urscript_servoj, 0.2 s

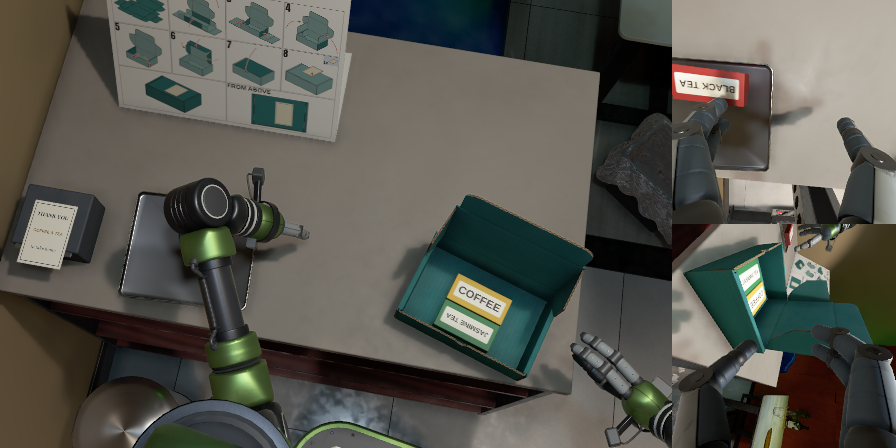R joints 29 -16 115 36 -96 -89, 421 -179 141, 44 86 -25, 5 25 97, 60, tips 0 -39 145, 12 38 146, -12 38 147. L joints 34 1 105 43 -108 77, 458 377 85, 19 4 -98, 20 -98 -1, 121, tips 0 70 146, 12 -69 147, -12 -68 147. Torso joints 698. Base. Camera 134 137 1365, 28 9 -96, 33 -94 0
servoj([0.4993, -0.2741, 2.0016, 0.6288, -1.6676, -1.5538]) # right
rq_move(134) # right
set_thumb([0.000, -0.039, 0.145]) # right
set_index([0.012, 0.038, 0.146]) # right
set_middle([-0.012, 0.038, 0.147]) # right
servoj([0.5925, 0.0247, 1.8303, 0.7506, -1.8899, 1.3371]) # left
rq_move(10) # left
set_thumb([0.000, 0.070, 0.146]) # left
set_index([0.012, -0.069, 0.147]) # left
set_middle([-0.012, -0.068, 0.147]) # left
set_torso([0.698])
set_base([0.000, 0.000, 0.0000])

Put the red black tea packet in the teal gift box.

rq_move(133) # right
set_thumb([0.000, -0.040, 0.145]) # right
servoj([0.7385, 0.1443, 1.6529, 0.7334, -1.9275, 1.1766]) # left
set_base([0.000, 0.000, -0.0001])
